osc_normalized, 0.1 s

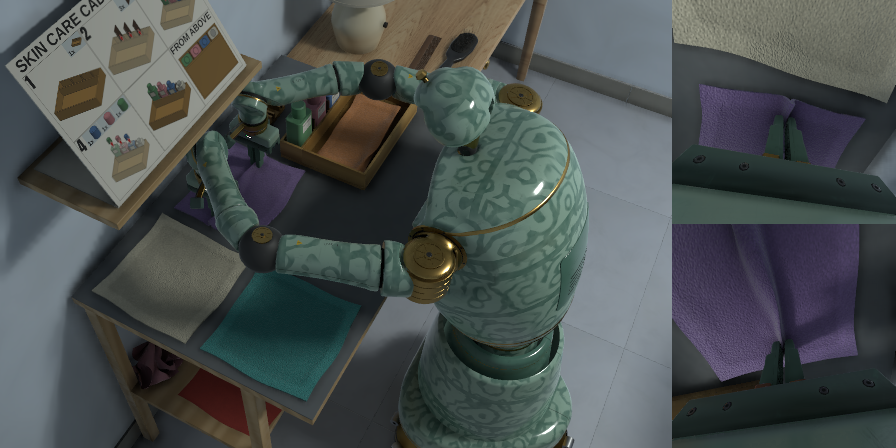R 681 10 19, 1 1 -100, 100 -1 1, 5. L 676 190 18, -1 0 -100, 100 -1 -1, 4. Base. Camera -99 1081 1481, 28 -54 -79, -88 -47 1

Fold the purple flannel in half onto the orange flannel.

[-0.014, 0.002, 0.038, 0.000, 0.000, 0.000, 1.00, -0.014, 0.001, 0.034, 0.000, 0.000, 0.000, 1.00, 0.000, 0.000, 0.000]
